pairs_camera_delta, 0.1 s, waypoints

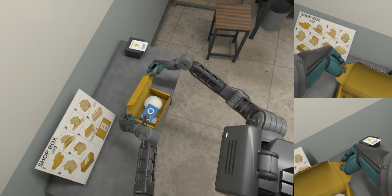R 16 -132 1190, -65 70 30, -59 -71 39, 0, tips 16 43 122, 21 56 124, 5 56 124, -13 55 122. L -100 91 1085, -2 -39 92, 99 -12 -2, 0, tips 15 -43 122, 21 -56 124, 4 -56 124, -12 -55 122. Base. Camera 1973, -8 -44 -89

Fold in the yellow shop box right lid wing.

R: position x=+6 y=+16 z=-11 rotation rx=-0.1 ry=+5.7 rz=+17.7 thumb thumb_x=+1 thumb_y=+11 thumb_z=-4 index index_x=-1 index_y=-10 index_z=-4 middle middle_x=-1 middle_y=-2 middle_z=-1 ring ring_x=+1 ring_y=-5 ring_z=-2 | L: position x=+19 y=-6 z=+1 rotation rx=+6.6 ry=-7.6 rz=-11.6 thumb thumb_x=+1 thumb_y=-13 thumb_z=-5 index index_x=-1 index_y=+10 index_z=-3 middle middle_x=+1 middle_y=+4 middle_z=-1 ring ring_x=+0 ring_y=+3 ring_z=-1 | base forward=+0 left=+0 turn_left=+0.0
